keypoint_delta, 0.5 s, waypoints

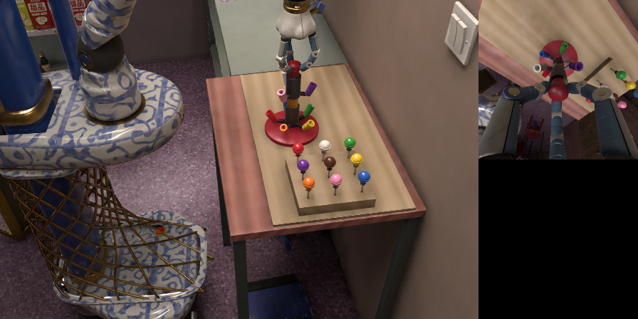R 108 697 1074, 0 100 0, 29 0 -96, 25, tips 0 -21 146, 17 13 145, -18 7 146. Base. Camera 916, -3 69 73, 100 4 0

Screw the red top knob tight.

R499504500498500483502500517t500525486i475476479m535489476 B500500500
